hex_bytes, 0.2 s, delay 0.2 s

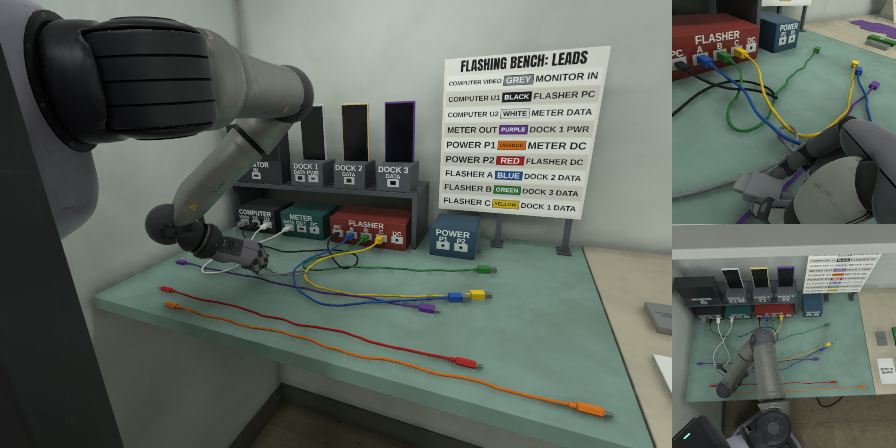R -179 322 702, 10 78 62, 99 0 -16, 7, tips 12 25 105, 13 53 106, 5 38 53, -8 36 47. Base. Camera 362, -2 33 95, 100 5 0

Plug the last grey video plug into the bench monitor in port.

98B80B9737E6802828FFF800800800800800800800800800800800800800800800
